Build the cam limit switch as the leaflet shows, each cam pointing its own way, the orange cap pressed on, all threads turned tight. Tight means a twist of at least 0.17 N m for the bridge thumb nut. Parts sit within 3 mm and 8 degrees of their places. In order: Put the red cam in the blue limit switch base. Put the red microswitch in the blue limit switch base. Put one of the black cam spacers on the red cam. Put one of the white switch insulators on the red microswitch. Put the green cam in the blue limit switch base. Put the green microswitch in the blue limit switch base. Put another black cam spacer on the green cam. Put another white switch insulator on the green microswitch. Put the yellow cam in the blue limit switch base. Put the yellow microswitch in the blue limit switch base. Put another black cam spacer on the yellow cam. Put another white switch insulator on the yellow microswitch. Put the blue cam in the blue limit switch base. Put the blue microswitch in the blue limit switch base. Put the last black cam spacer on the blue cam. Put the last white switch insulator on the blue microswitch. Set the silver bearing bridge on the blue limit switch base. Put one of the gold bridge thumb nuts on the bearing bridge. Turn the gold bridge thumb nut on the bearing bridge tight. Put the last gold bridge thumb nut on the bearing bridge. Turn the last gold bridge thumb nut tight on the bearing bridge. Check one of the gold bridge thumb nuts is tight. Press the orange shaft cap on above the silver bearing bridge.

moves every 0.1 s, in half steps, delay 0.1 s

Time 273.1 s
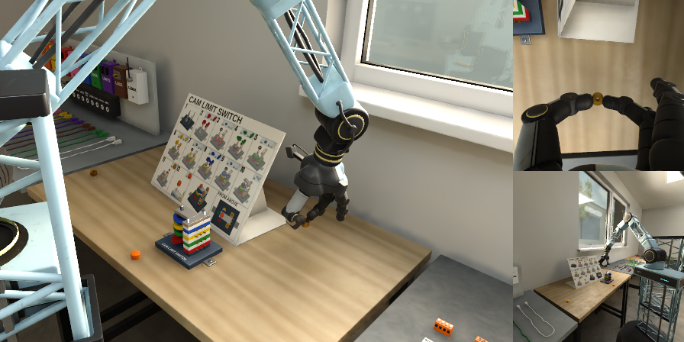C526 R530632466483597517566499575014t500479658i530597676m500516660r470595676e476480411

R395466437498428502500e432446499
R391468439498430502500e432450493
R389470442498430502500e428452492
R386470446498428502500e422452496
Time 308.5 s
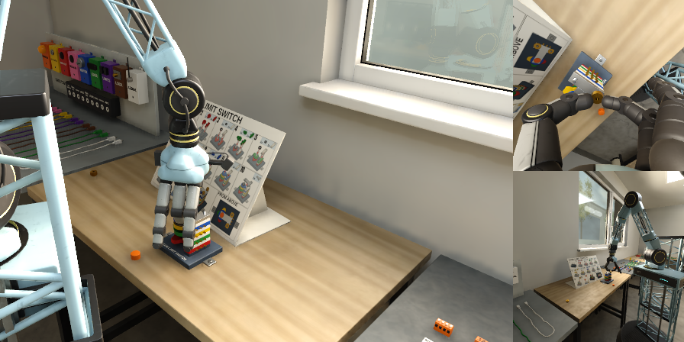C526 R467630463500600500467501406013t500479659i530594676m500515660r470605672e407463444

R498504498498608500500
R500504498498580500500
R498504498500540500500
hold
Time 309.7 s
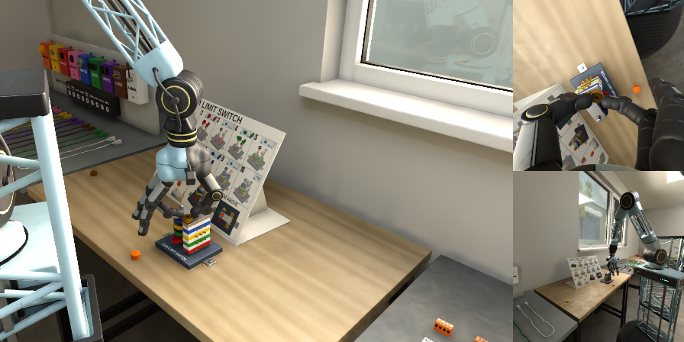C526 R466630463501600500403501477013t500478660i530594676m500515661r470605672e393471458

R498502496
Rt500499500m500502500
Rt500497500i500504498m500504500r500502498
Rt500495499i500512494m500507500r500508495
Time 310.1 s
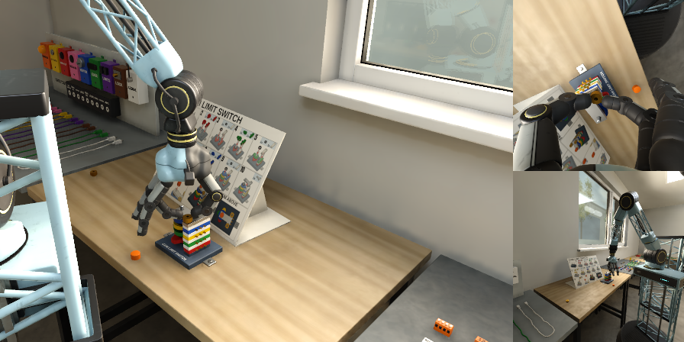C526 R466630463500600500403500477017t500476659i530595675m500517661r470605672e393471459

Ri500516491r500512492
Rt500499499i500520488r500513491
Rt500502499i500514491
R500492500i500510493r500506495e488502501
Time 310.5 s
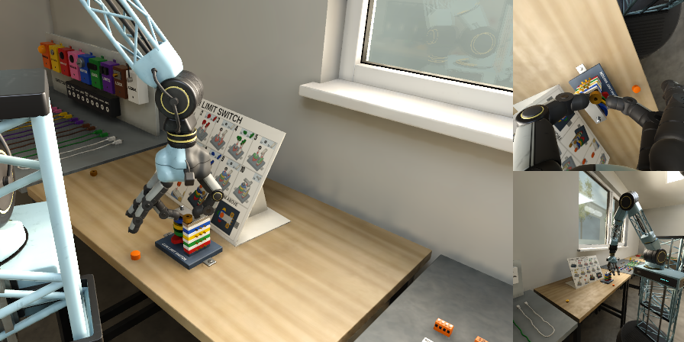C526 R466630463500600500403500477026t500473658i530616664m500522661r470619662e393471459

R500482500i500508494r500506495e472506507
R494470508500494500500t500501500e460504500
R483466521500482500500i500504497
R468476540500462500500
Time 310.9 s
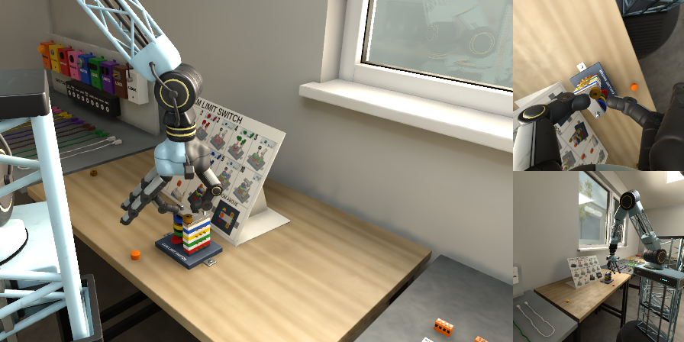C526 R465626464500600500403500474024t500475658i530624658m500522661r470623658e388472459

R449496562500440500500
R434512581500422500500
R425520592500412500500
R421520598500408500500
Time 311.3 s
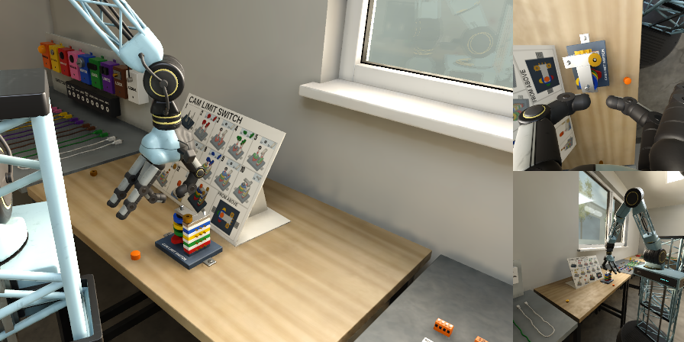C526 R453626479500600500429500429024t500475658i530625657m500522661r470623658e381469454

R419522598500406500500
R419522600502406500500
R419522598502406502500
R421520598502406502500
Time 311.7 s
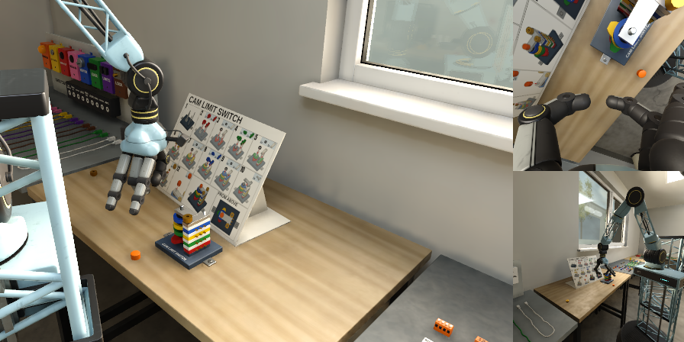C526 R436630499501600499487499401024t500475658i530625657m500522661r470623658e377471456

R421520600502406502500
R421520598502406500500
R421522598502406500500
R421522598502406502500
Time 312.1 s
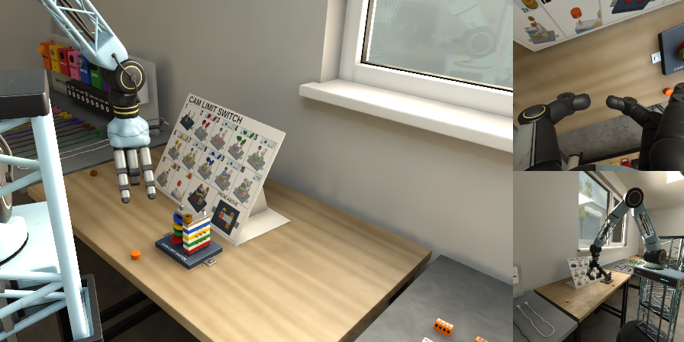C526 R420635518501600499551499414024t500475658i530625657m500522661r470623658e375475461

R421522598502406502500
R421520598502408502500
R419520598502408500500
R421522600502406500500
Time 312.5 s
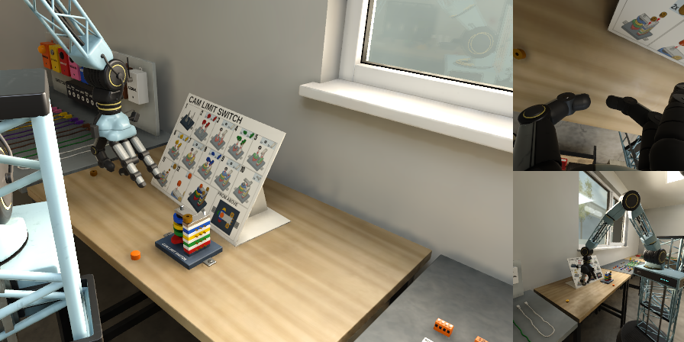C526 R403639538501600499593499463024t500475658i530625657m500523661r470623658e373482469

R421522600502406502500
R423522596502410502500
R430520591502414502500
R436518579502424500500
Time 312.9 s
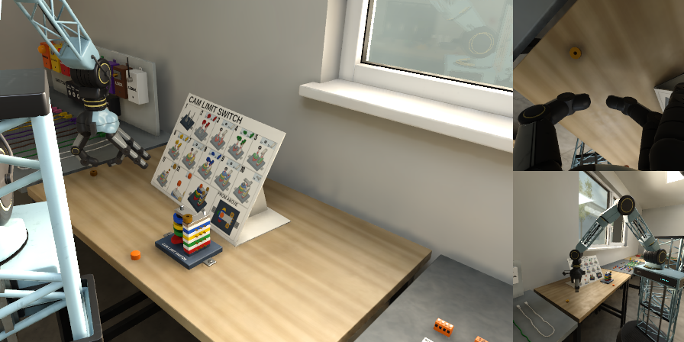C526 R387644557500600500596500526024t500475658i530625657m500523661r470623658e373491478

R449514566502438500500
R462510548500454502500
R476506533500470502500
R487504519502484502500
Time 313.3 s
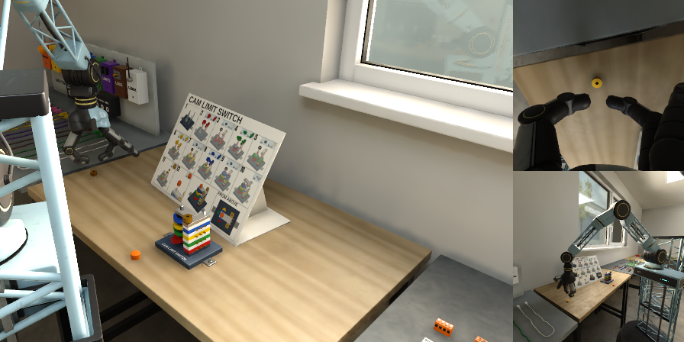C526 R378646568500600499581500559024t500475658i530625657m500523661r470623658e374497484

R494502508502494500500
R500500500
hold
hold
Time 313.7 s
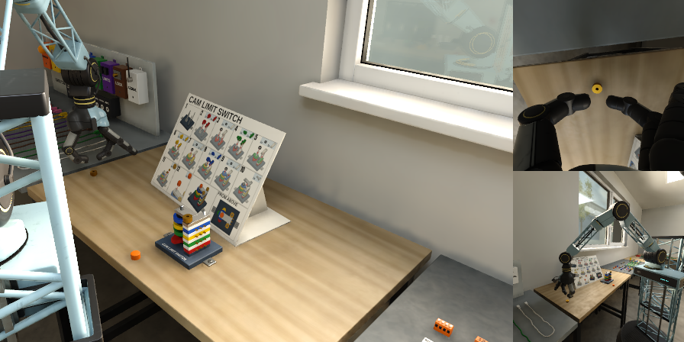C526 R377646569500600500579500561024t500475658i530625657m500523661r470623658e374498484

hold
hold
R500512500
R498526500
R496540500
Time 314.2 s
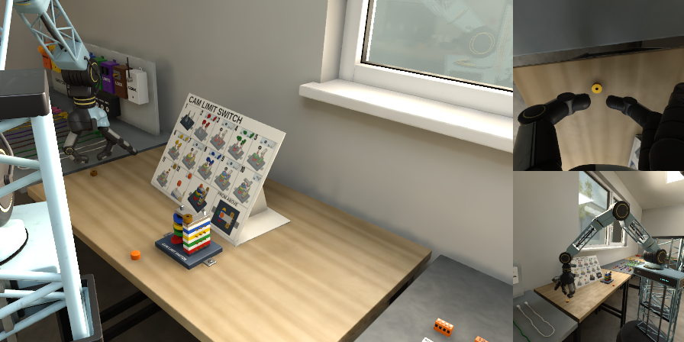C526 R377647568500600500579500561024t500475658i530625657m500523661r470623658e374499485

R496540500
R498532498
R500524498t500502500m500497499
R500512500t500505500m500494499
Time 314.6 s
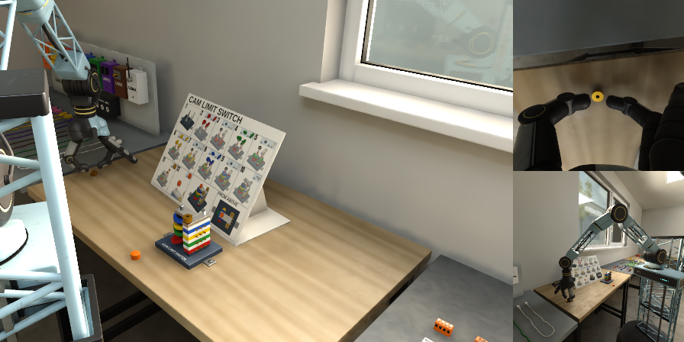C526 R377655568500600500580500561024t500475658i530625657m500522661r470623658e373503488

R500506500
Rt500504500m500495500
Rt500503500m500495500
Rt500498500m500500501
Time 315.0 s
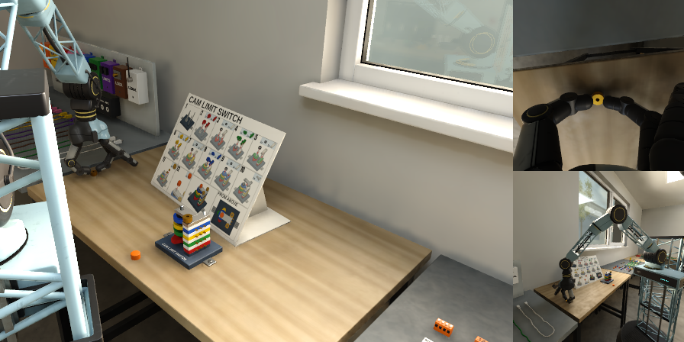C526 R377656568500600500580500561014t500480658i530625657m500517660r470623658e373503488

Rt500501499i500499501m500497498
Rt500502498i500496503m500496497r500498502
Rt500503499i500495504m500495498r500496504
Ri500495504r500495504
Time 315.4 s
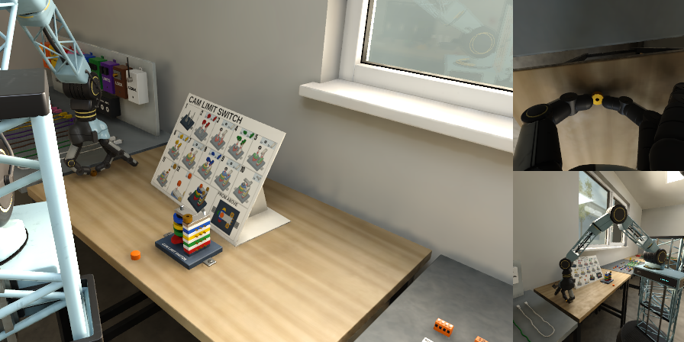C526 R377656568500600500580500561013t500479658i530622660m500516660r470623659e373503488

Rt500504498i500492506m500494498r500495504
Ri500492506r500497503
R500494500t500505498i500492506m500493497r500498501
R500482500t500506497i500492505m500492496r500498501
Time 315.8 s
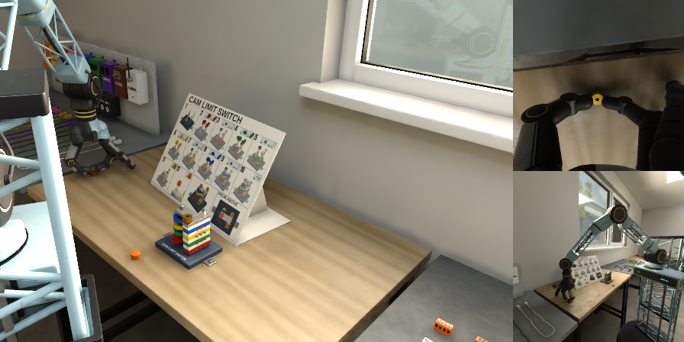C526 R377656568500600500580500561013t500479658i530613666m500515660r470614666e373503488

R506466494500494500500i500492505m500491496r500495503
R517454483500482500500t500507496i500493504m500490495r500492505
R536452464500460500500i500492504r500492505
R557460443500438500500i500493504r500492505
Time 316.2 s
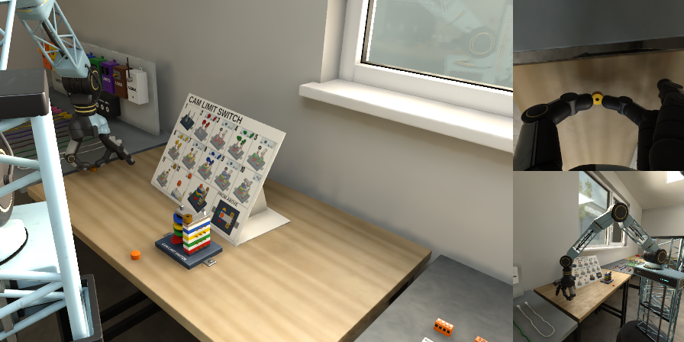C526 R379649566500600500574500567013t500479658i530604672m500515660r470608670e377496483

R574468423500420500500i500493503r500492504
R582470416500412500500
R584468414498408500500i500496502r500495502
R584468414498408500500r500495502e601448445
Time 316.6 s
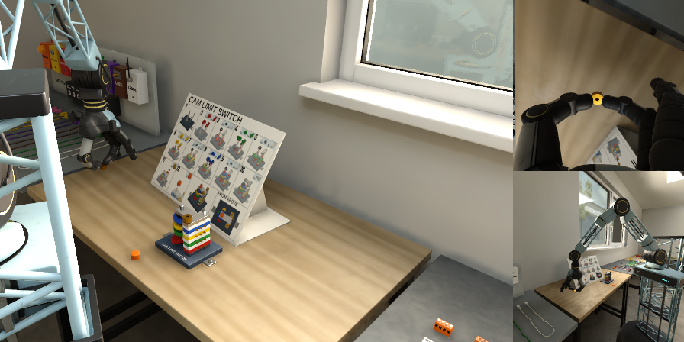C526 R392643554500600501535499594013t500479658i530596675m500515660r470599674e389487477

R582470416498408500500
R580470418498412500500
R576470420498414500500
R574472423498418500500
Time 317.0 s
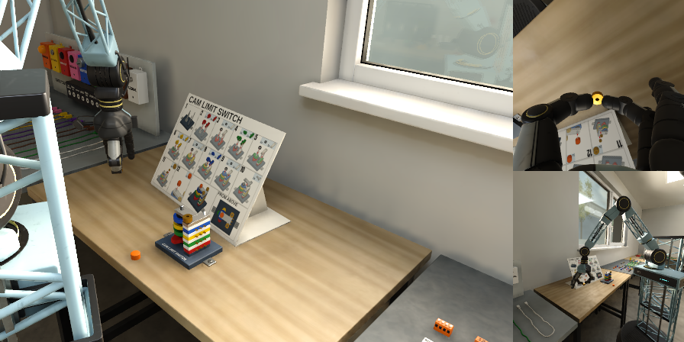C526 R410636535500600501466499594013t500479658i530595676m500515660r470595676e412474462

R574474425498422500500
R570476429498424500500
R565476431498426500500
R565476433498428500500
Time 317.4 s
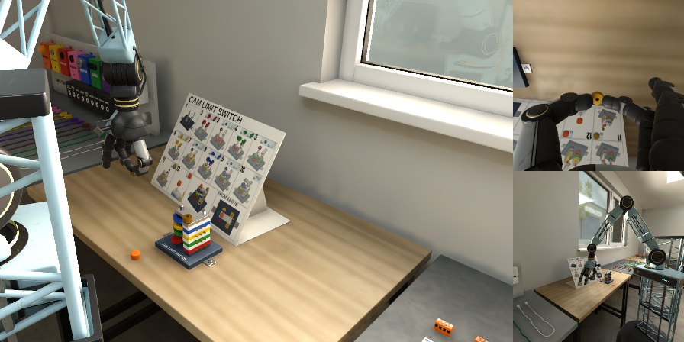C526 R423632522500600501426499567013t500479658i530595676m500515660r470595676e422470452

R563478435498430500500
R563478439498432500500
R559478439498434500500
R559478439500434500500
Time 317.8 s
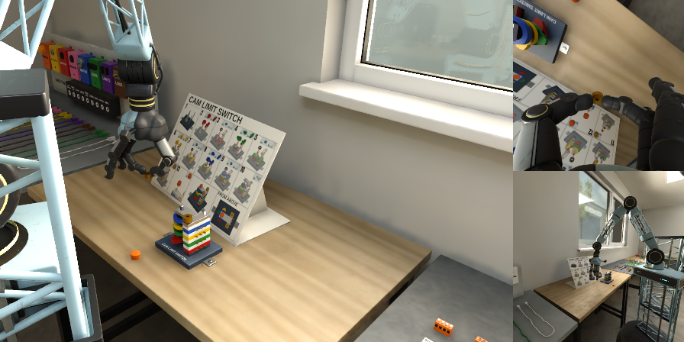C526 R438627508500600500402500518013t500479658i530595676m500515660r470595676e433464436

R559480437500434500500
R559482439500436500500
R559486441498436500500
R559490439498434498500
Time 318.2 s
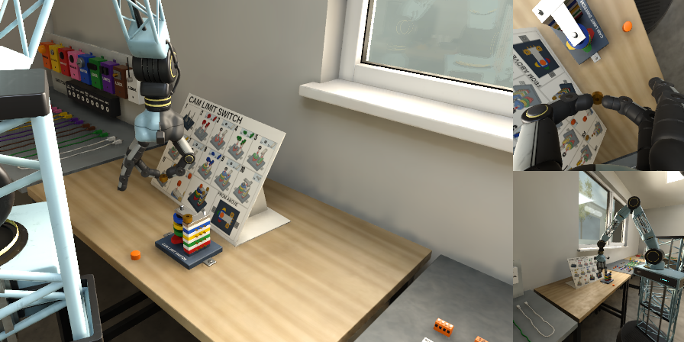C526 R450623496500600501404500472013t500479658i530595676m500515660r470595676e439462424

R559494439500432498500
R561500437500432500500
R563506435500432500500
R561510437498432500500
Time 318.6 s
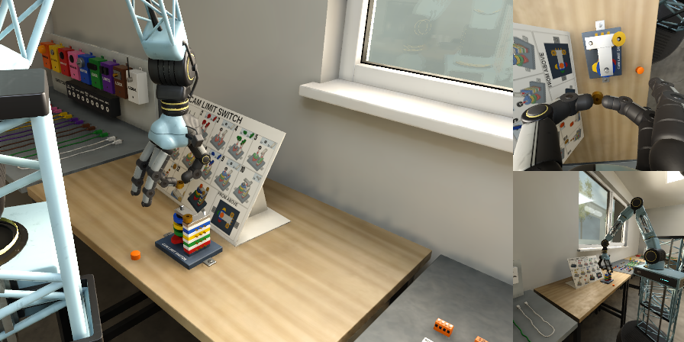C526 R462622483500600500427500432013t500479658i530595676m500515660r470595676e445461413

R557508441500436500500e541508448
R548510450500446500500e538510456
R534516466500464500500e531510473
R517516483498480500500e520510493
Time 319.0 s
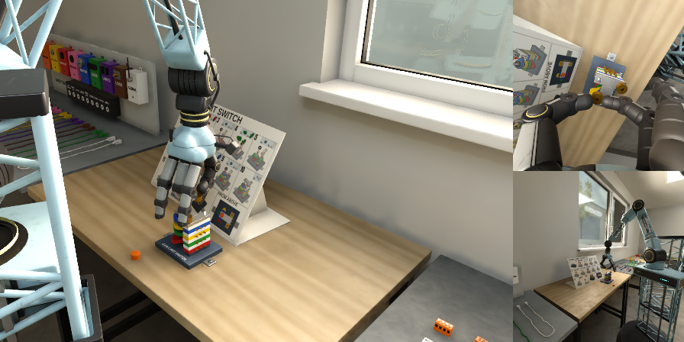C526 R473624472500600501461500408013t500479658i530595676m500515660r470595676e453463404

R504510494e508504500
Re500500502
hold
R498498500500500498500
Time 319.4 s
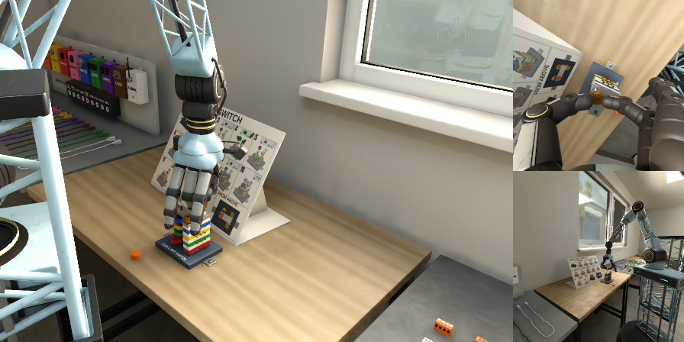C526 R475626471500600500466500406013t500479658i530595676m500515660r470595676e454464405

R500500500
hold
R500500500
hold
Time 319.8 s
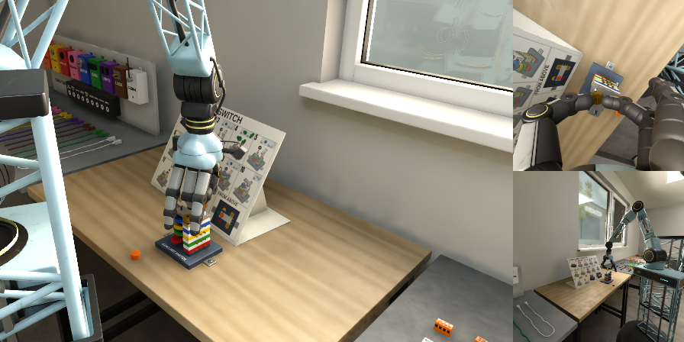C526 R475626471500600500466500406013t500479658i530595676m500515660r470595676e454464405

hold
hold
R502502502t500508496m500489495
R504504502500500502500t500509495m500487493
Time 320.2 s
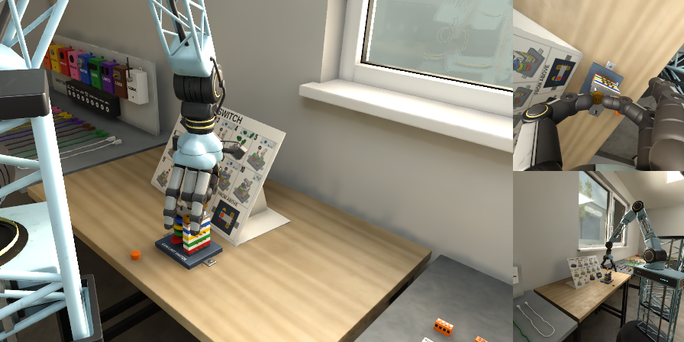C526 R475626471500600500466500406013t500479658i530595676m500515660r470595676e453464405

R504504502
R502504502t500510495m500486493
R500504500
R500506500
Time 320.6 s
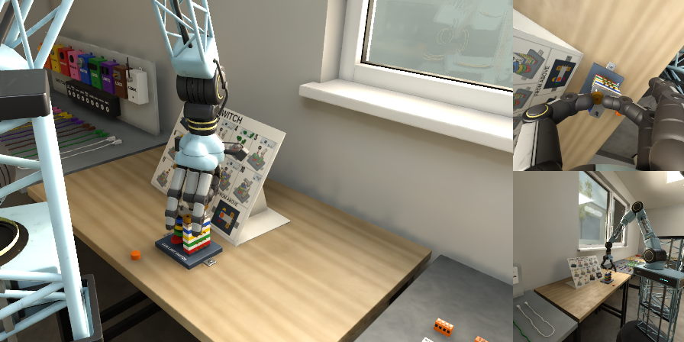C526 R475627472499600500466500406012t500480658i530595676m500515660r470595676e455465405

R500508500
R500510500
R500510500
R500508500
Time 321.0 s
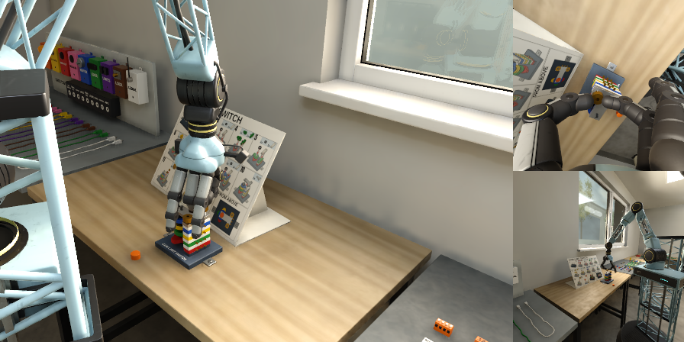C526 R475628472500600500466500406012t500480658i530595676m500516661r470595676e457465406

hold
R498502500500508500500
R498504498500544500500
R498504498500582500500
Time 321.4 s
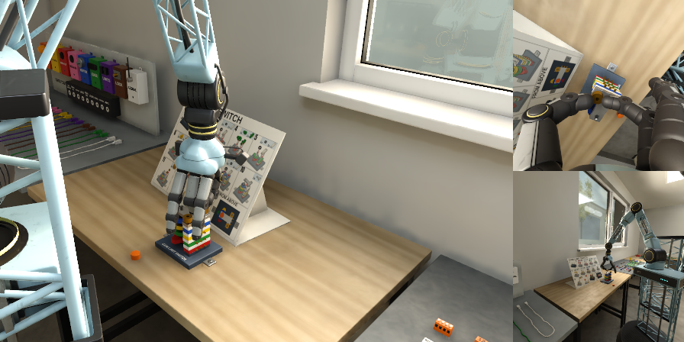C526 R475629472499600500462500407012t500480659i530595676m500515660r470595676e456465407

R496504498500606500500
R496504498500612500500
R496504498500614500500
R496504498498614500500
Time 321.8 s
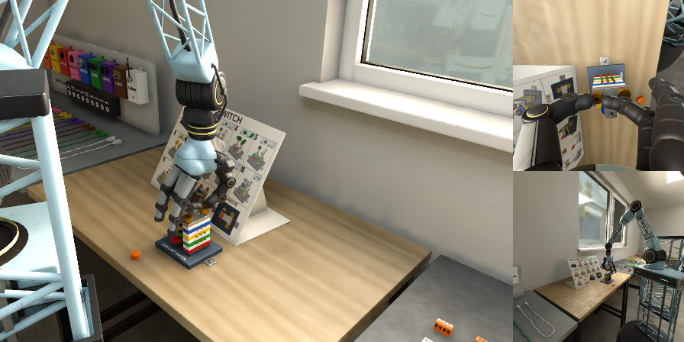C526 R475629472499600501411500454012t500479659i530595676m500515660r470595676e449463413

R496504498498612500500
R496504498500612500500
R496504498500612500500
R496504498500612500500
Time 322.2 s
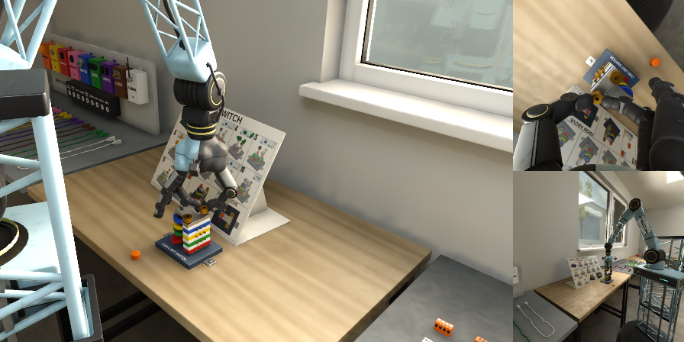C526 R475629472500600501405500530012t500479659i530595676m500515660r470595676e442462419

R496504498500612502500
R496504498500612502500
R496504498500614502500
R496504498498612500500
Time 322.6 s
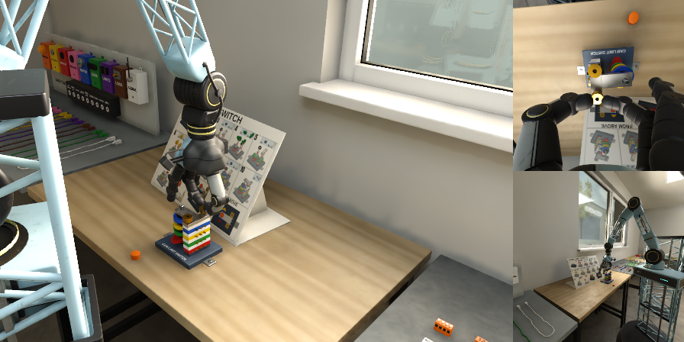C526 R475629472500600501444499583012t500480659i530595676m500515660r470595676e438461423

R496504498498612500500
R496504498500586500500
R494502498500544500500
R494502498500512500500
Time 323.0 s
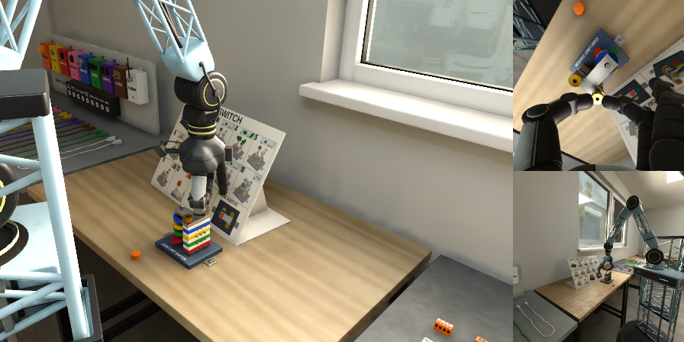C526 R475629473501600501517499599012t500480659i530595676m500515660r470595676e432461429

hold
hold
Rt500507496m500490496
R494502498498494500500t500502499m500497499
R494502498498458500500t500499500m500501500
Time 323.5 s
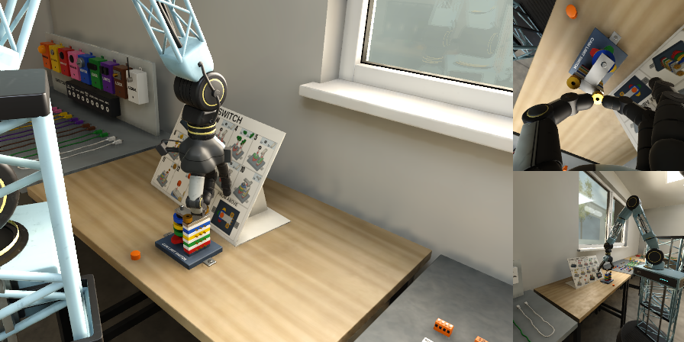C526 R475629473501600501518499598012t500480659i530595676m500515660r470595676e432461429

R496504500500420502500
R498502498500396502500t500498500m500501500
R500502498500392500500t500498500m500501500
R498502500500390500500t500496500m500504500e531502472
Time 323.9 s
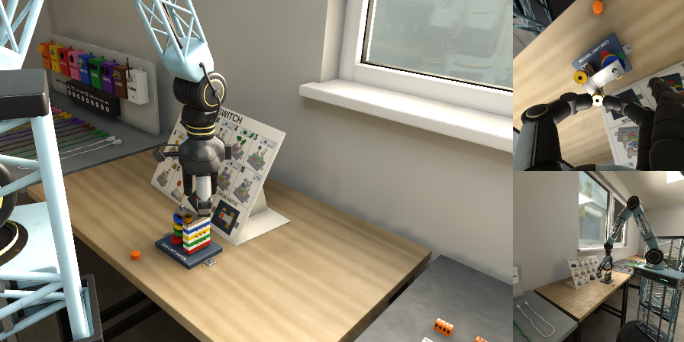C526 R475629472500600500464500593015t500478659i530595676m500517660r470595676e437461425

R498500500500392500500t500495500
R502500498500392500500t500495500
R500500498500392500500t500499500i500510495m500502500r500510495
R498500498500392500500t500502500i500517491r500519489
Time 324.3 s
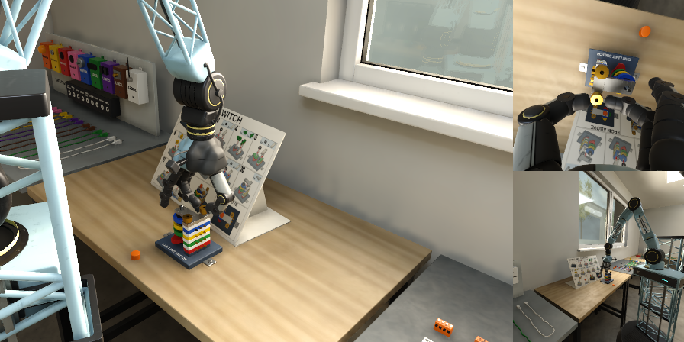C526 R475630472500600500410500543024t500474658i530595676m500521660r470595676e443462419

R500500498500392500500i500519489r500520488
R500500498500394500500i500516489r500518488
R500500498500394500500i500512491r500512491
R502500498500392500500t500501499i500509492r500507494
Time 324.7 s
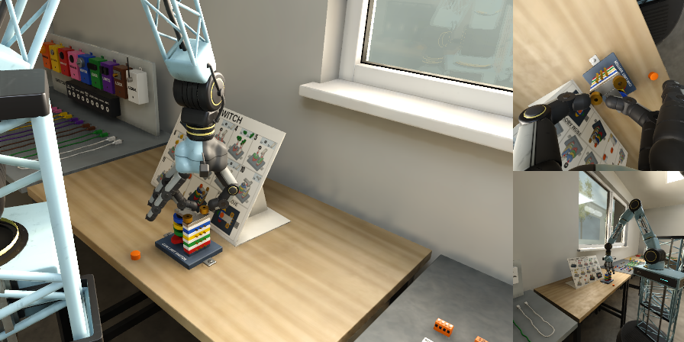C526 R475630472500600500405500469022t500476658i530617664m500521661r470619662e448463414

R500500498500388500500
R502500500500400500500i500503497m500496499r500503498e540512468
R500500500500428500500m500494500
R500502500500452500500
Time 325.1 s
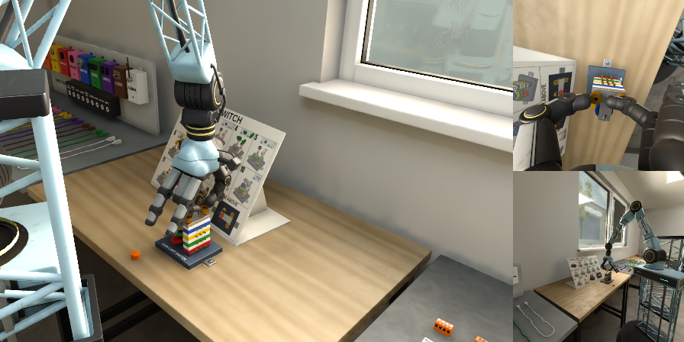C526 R475630472500600500449500414020t500476658i530620661m500520660r470625657e455465408

R498500500500462500500m500495500
R500500498500464500500t500501500i500503497m500498499e527512477
R500500500500464502500t500503499i500501499m500496497r500498502e550522458
R502502500500470500500i500499500r500496504e554528453
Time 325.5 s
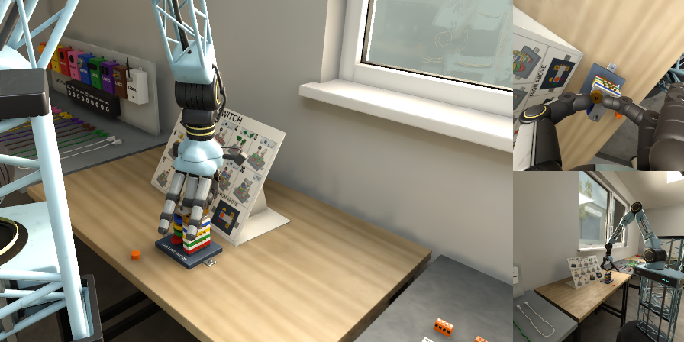C526 R475630471500600500475500403015t500477658i530621660m500515660r470625657e461467404

R502500500t500504499i500499501m500496498r500495504
Rr500495504
Rt500505498i500500499m500495498r500495504
Rt500505498i500499501m500493497r500493505
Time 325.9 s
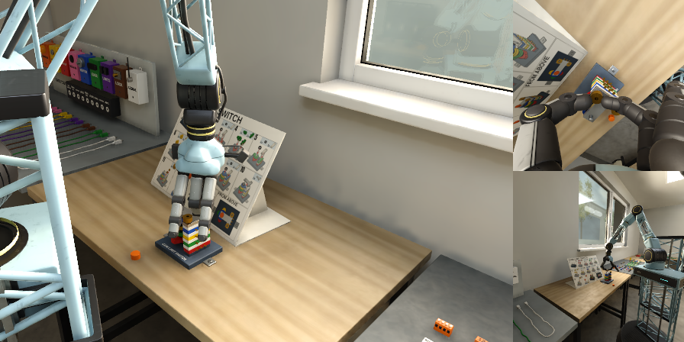C526 R475630472501600500485500401013t500478658i530618663m500515659r470619662e465469400

R500500500500504500500i500497502m500492497r500493505
R498500500500538500500t500506497i500494505r500493504
R498502500500578500500t500507497i500496503m500491496r500493504
R498502502500604500500m500490495r500492505
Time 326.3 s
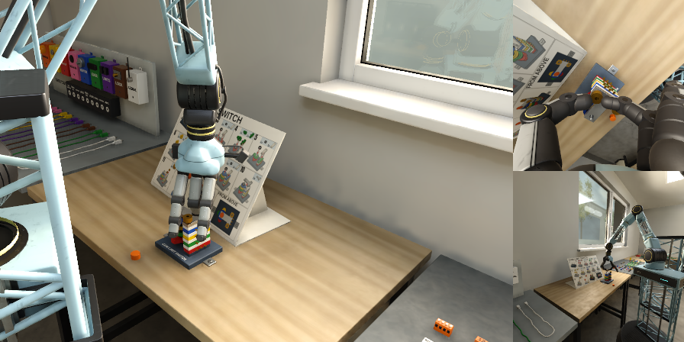C526 R475630472500600500469500405013t500478658i530612667m500514660r470610668e462468403

R498502502500608500500t500508496i500500499m500489495r500494504
R498502502500608500500m500488494r500494504
R500502502500610500500t500509496i500500499r500494503
R500502502500610500500i500502499m500487494r500495503
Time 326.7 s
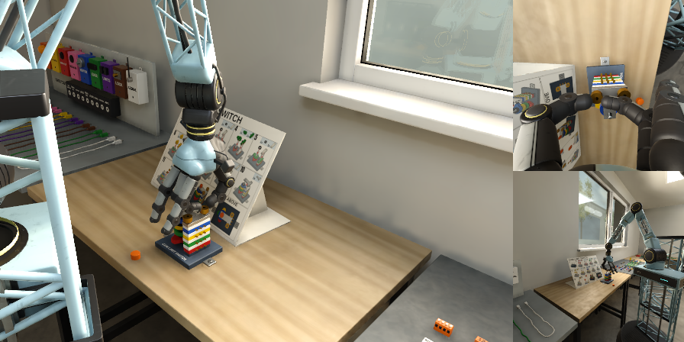C526 R475630472500600500413500451013t500478658i530607671m500514660r470602673e454465410

R500502500500608500500i500502498m500487493r500495502
R500502500500608500500
R500502500500608500500i500502499r500497501
R500502500500610500500
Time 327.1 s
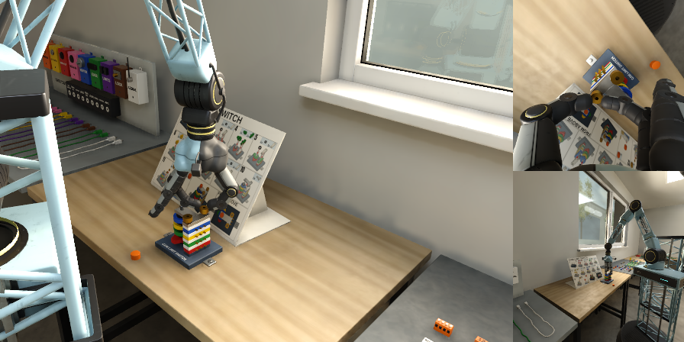C526 R475630473500600500403500525013t500478658i530604673m500514660r470596675e447463416

R500502500500608500500
R500502500500608500500e477496525
R500502498500608500500
R500502498500610500500t500506497i500501499m500491496
